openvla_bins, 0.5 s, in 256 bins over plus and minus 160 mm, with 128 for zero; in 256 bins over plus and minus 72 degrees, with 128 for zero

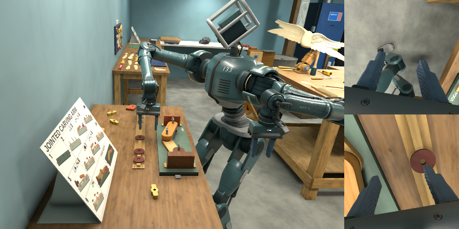R -118 62 1284, -6 92 39, -100 -6 -2, 64. L 324 143 956, -6 92 38, -100 -3 -8, 48. Base. Camera 631, 6 -92 -38

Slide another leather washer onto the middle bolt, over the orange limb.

100 138 127 128 121 125 149 128 128 128 128 128 128 112 128 128 128
